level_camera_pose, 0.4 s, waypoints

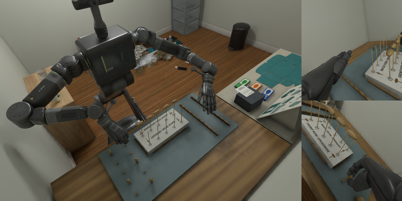R -226 799 488, 0 100 0, 84 0 -55, 7, tips 15 35 124, 24 56 125, 6 59 126, -10 40 61, -21 40 55. L 193 762 656, -42 84 -35, -11 34 93, 29, tips 56 -104 74, 27 -143 97, 4 -153 102, -18 -145 97, -40 -123 85. Base. Camera 878, -7 72 69, 100 10 0
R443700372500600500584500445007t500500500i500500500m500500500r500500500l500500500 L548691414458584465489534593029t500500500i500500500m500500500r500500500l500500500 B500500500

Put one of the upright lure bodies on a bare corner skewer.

R454677376500600500586500450000t500507498i499497499m500495498r500501496l500501497 Lt500500501m500501500l500501500
